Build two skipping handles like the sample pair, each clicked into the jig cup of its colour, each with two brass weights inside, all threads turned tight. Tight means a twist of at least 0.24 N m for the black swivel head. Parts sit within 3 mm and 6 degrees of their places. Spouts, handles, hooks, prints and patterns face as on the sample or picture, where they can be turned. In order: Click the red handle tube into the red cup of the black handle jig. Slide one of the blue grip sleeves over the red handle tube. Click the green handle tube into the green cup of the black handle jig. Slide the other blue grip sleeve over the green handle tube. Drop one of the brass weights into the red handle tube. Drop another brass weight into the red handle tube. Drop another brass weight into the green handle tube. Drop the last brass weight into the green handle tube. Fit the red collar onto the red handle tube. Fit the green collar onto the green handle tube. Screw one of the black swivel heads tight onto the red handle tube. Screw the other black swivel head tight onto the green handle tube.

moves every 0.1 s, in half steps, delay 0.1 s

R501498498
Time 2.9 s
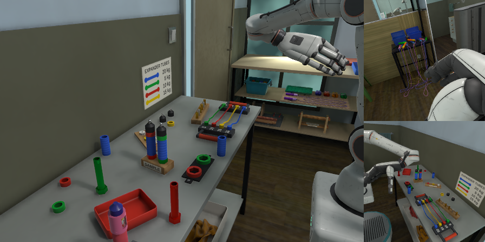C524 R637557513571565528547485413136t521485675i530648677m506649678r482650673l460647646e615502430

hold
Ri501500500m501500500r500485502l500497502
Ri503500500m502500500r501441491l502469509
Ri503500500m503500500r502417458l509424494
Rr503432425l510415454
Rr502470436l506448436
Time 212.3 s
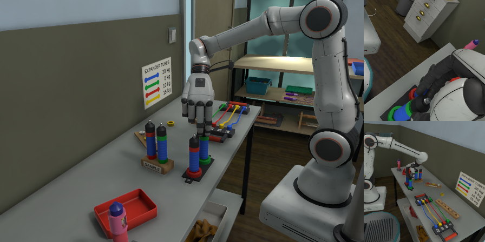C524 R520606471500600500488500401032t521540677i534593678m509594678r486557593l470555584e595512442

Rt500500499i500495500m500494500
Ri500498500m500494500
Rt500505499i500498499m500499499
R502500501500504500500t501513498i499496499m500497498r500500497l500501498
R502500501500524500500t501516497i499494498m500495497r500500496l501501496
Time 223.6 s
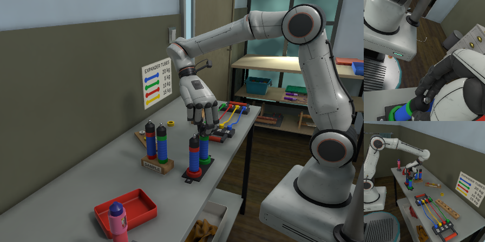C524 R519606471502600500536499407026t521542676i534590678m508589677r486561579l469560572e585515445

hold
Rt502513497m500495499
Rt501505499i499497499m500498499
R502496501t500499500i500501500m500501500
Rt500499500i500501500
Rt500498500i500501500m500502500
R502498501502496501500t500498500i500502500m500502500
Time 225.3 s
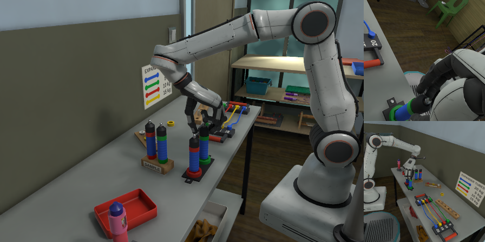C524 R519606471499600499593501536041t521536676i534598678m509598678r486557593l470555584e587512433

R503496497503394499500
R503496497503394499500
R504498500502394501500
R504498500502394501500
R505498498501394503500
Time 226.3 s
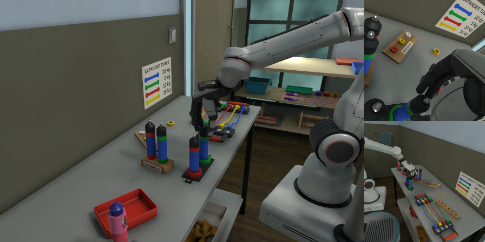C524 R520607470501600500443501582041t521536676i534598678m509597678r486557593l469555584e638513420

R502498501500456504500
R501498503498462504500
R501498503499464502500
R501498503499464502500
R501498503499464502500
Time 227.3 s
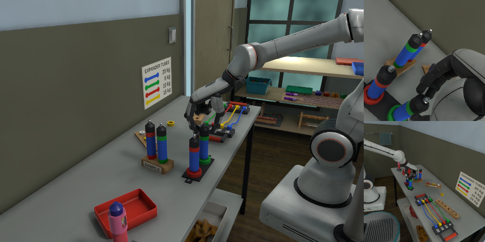C524 R520606471500600500402500517041t521536676i534597678m509597678r486557593l469555584e635513412

R499500502498458499500
R499500502500452500500
R499500502499448502500
R500500500497446501500
R500500500498436499500
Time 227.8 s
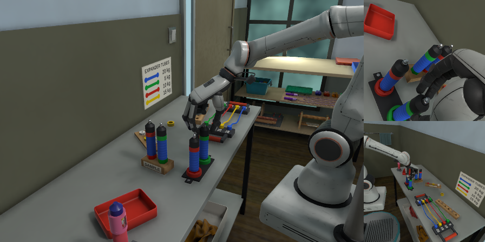C524 R520606471499600501403499475041t521536676i534597678m509597678r486557593l469555584e623510417

R502500501499424497500
R499502502497422497500
R499502502497430497500
R502502501497446497500
R503500499499470497500
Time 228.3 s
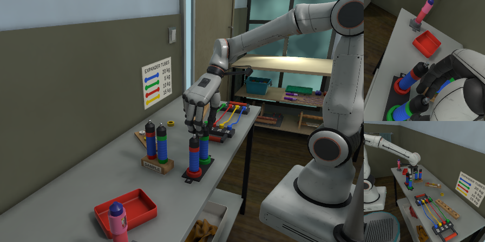C524 R519606471499600500438500422041t521536676i534597678m509597678r486557593l469555584e607509432

R502500501499490497500
hold
hold
R503500499t500503500i500495500m500497500
Rt500504500i500494500m500496500
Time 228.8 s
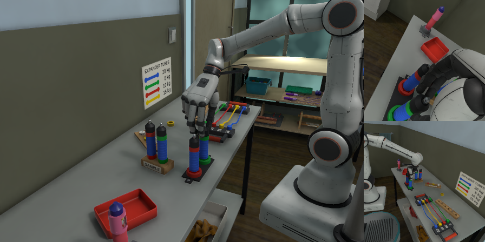C524 R520606471500600500441500419037t522537676i534595678m509596678r486557593l469555584e606509434

R503500499t500504500i500494500m500496500
Rt500504500i500494500m500496500
Rt500503500i500499499m500496500
Rt500504500m500496500
Rt500499500m500499500
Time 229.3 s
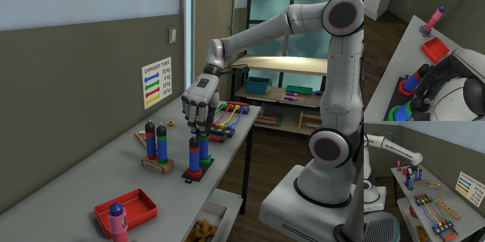C524 R520607471500600500441500419029t522541677i534592678m509591678r486557593l469555584e606509434

R502500501500504500500t500504499i499495499m500498499r500500499
R502500501500524500500t500509498i499492499m500496498r500500496l501501496
R502500501500548500500i499493499
R504498500502568501500t501510498r500500496l502501496
R504498500501580503500t501511497i499493498m499496498r500500496l501501496
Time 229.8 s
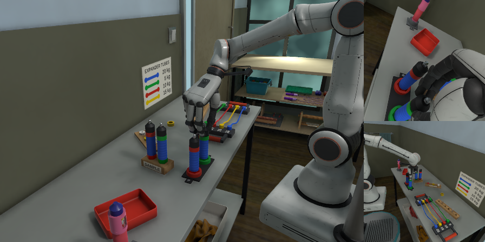C524 R520607471501600499414501449027t521542676i534590678m509591677r486557589l470556580e613509427

R504498502501576503500t502512497m499495498r500500496
R504498502501566503500t502513496i498492498m499494498r500501496l500501497
R502498501503556503500r499501496l500501497
R502498501504554502500m500494498r499501496l500501497
R504498500502550501500i499491498r499501496l500501497
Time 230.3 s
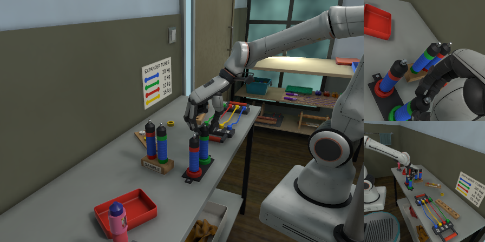C524 R520607471500600498400500500026t522543676i534590678m508590677r486558583l470558575e628511414

R504498502502542501500
R502498501502538501500t501512497r500502498l500501498
R502498501503536499500
R503498499503536499500
R503498499500538500500r499502499
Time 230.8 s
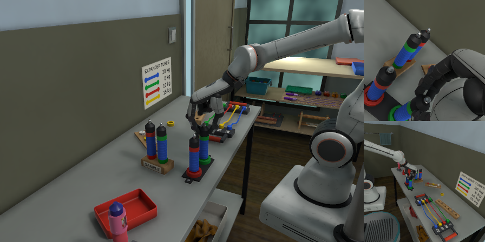C524 R520607471500600499407500537026t522543676i534590678m509590677r486560580l469559572e638514412

R503498499500538500500
R502498501500536500500
R502498501501538498500
R503498499501538498500
R503498499500536500500
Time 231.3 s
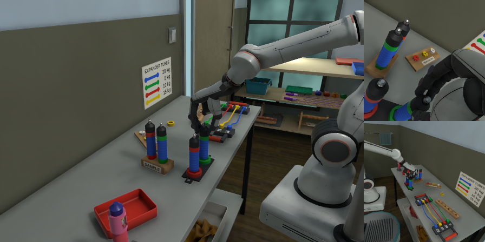C524 R520607470499600500426500567026t522543676i535590678m509590677r485561579l469559572e641514416

R502498501498542499500
R500498500499554497500
R500498500501562498500
R500498500501568498500
R500498500499582497500
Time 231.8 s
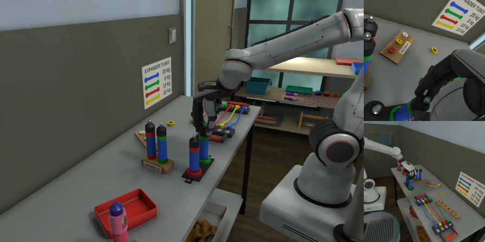C524 R520607470499600500477500597026t522542676i534590678m509590677r485561579l469559572e633511424

R500498500499598497500
R498498499499604497500
R497498501496606498500
R499498502496606498500
R499498502497606497500
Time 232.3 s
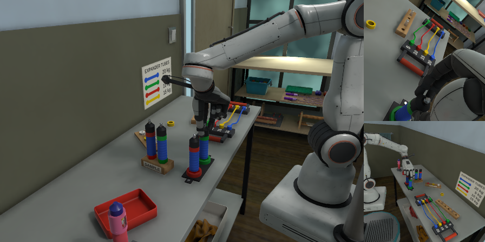C524 R520607470499600501568500573026t521542676i534589678m509590677r485561579l469559572e602509428

R499498502496606498500
R499500502496606498500
R501498503496606500500
R501498503497606501500
R501500503497606501500
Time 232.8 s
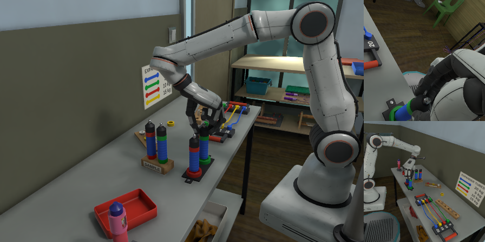C524 R520607470500600502600500492026t521542676i534589678m509590677r485561579l469559572e581515437

R501498503497604503500
R503498503497606503500
R504498502497602503500
R504498502496584505500
R504498502498560505500
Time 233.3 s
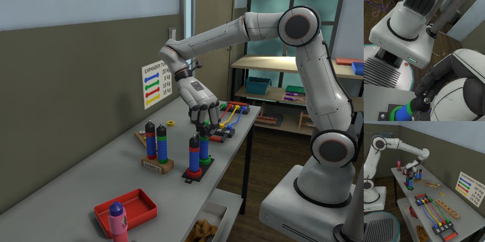C524 R520607471502600501553500415026t521542676i534589678m509590677r485561579l469559572e582516445

R502498501498532505500
hold
hold
Rt502509498i499495499m500496499
R502496501t500503500i500498500m500499500
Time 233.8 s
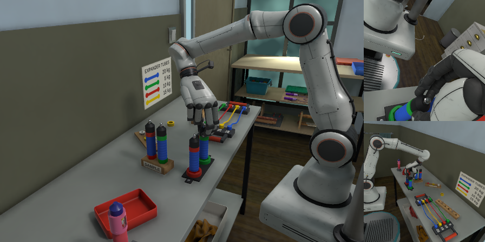C524 R520607471501600500541500409026t521542676i534589678m509590677r485561579l469559572e585515445

Rt500499500i500501500m500501500
Rt500499500m500501500
Rt500498499i500502499m500502499
R502498501500496500500t500498500i500502500m500502500
R502498501500476500500t500495500i499507500m500506500r500499502l500499502
R501500498500450500500r500498506l501498505
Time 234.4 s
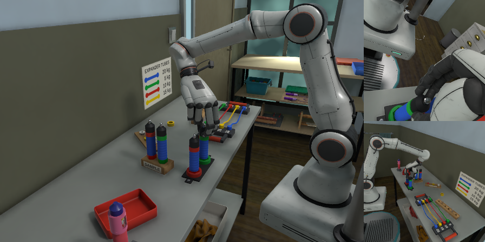C524 R520607471500600500544500410033t521539676i535593678m509593677r485561579l469559572e584515445

R501500498503422499500m500503500r501495507l502496506
R501498498503402499500t501499500r500498508l501498507
R500498500501394498500r500500505
R500498500501392498500r500501505l500500505
R501498498502394496500r500500503l501500502
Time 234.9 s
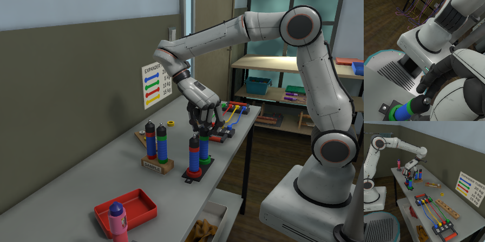C524 R519607471499600500596501471041t521535676i534598678m509598678r486558590l469556581e581515439

R503498497503392497500r500500503l501500502
R503498499503394499500r500499502l501500502
R503498499503394499500
R503498499503392499500
R503498497502394501500
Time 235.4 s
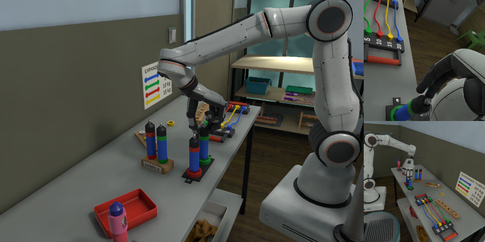C524 R520607471500600500567500574041t521535676i534598678m509598678r486557594l470555585e598510429

R505496498502394501500
R504496500502394501500
R504498500501394503500
R504498500501400503500
R504498500501416503500
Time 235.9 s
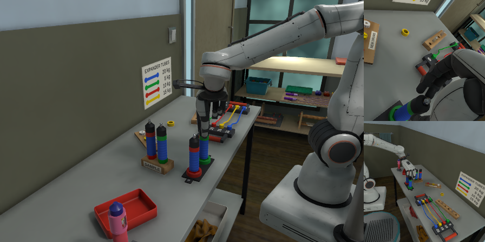C524 R520607470501600500475501597041t521535676i534598678m509598678r486557594l470556585e630510424

R504498500501434503500
R504498502501442503500
R502496501499446502500
R501496503498452504500
R501498503500460504500
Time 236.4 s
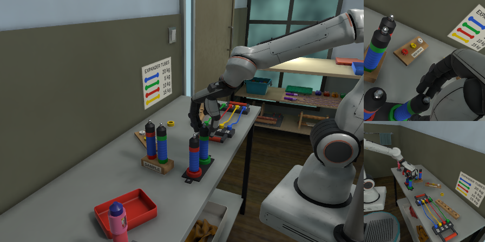C524 R520607470502600499430501571041t521535676i534598678m509597678r486557594l470556585e640514417

R503498503501464503500
R501498503499464502500
R501498503499464502500
R501500503499464502500
R501500503499462502500
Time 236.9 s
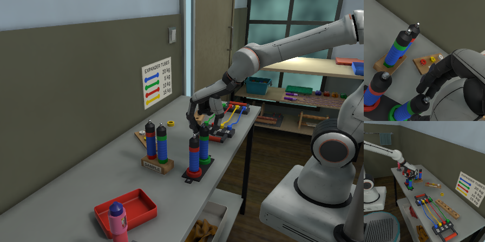C524 R521607470501600500409501542041t521535676i534598678m509597678r486557594l470556585e638514412

R501500503499462502500
R499500502498464499500
R499500502498462499500
R499500502498460499500
R501500503497452501500
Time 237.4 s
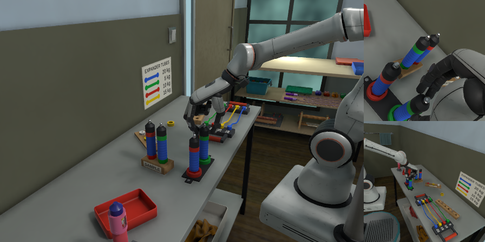C524 R520607471501600500400501506041t521535676i534598678m509597678r486557594l470556585e630511413

R499498502499444502500
R499500502500440500500
R500500500499434497500
R502502501497422497500
R502502501497416497500
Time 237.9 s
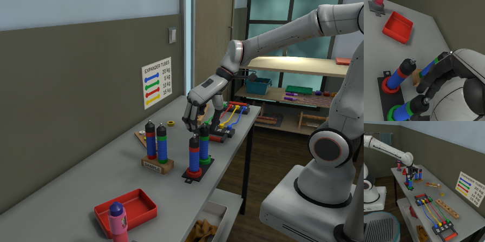C524 R520606471500600501417500444041t521535676i534598678m509597678r486557594l470556585e615509425

R499502502499426497500
R500500500499442497500
R503500499497468497500
hold
hold
